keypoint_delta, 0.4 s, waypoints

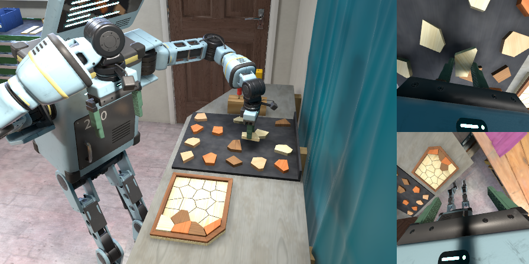R -202 430 702, 0 100 0, -63 0 -78, 110. L 199 802 1194, 0 100 0, -33 0 -94, 40. Base. Camera 877, -1 55 83, 100 3 0

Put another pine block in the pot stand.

R500500500 L442499367515499501481500497 B500500500
